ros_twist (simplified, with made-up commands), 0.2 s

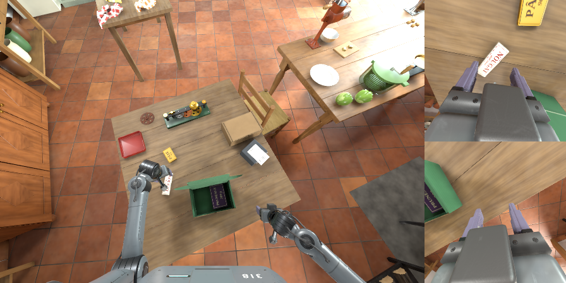R 182 -264 137, 21 0 -98, 1 -100 0, 60. L 350 272 102, -1 -1 -100, 40 -92 0, 73. Base. Head 0 69. Camera 216 0 986, 36 0 -93, 0 -100 0

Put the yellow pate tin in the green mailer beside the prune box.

right_twist: {linear: {x: 0.000, y: 0.000, z: 0.000}, angular: {x: 0.00, y: 0.00, z: 0.00}}
right_gripper: {position: 0.060}
left_twist: {linear: {x: 0.275, y: 0.004, z: -0.039}, angular: {x: 0.04, y: -0.02, z: 0.30}}
left_gripper: {position: 0.073}
cmd_vel: {linear: {x: 0.000, y: 0.000}, angular: {z: 0.00}}
head: {pan: 0.00, tilt: 0.00}
